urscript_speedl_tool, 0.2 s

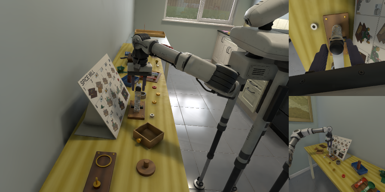R 1 384 789, 0 100 -1, -99 0 -11, 40. Camera 1402, 4 48 88, 100 -8 0

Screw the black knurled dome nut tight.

speedl(in_tool([0.000, 0.000, 0.000, 0.00, 0.00, -0.06]), a=5)
rq_move(162)
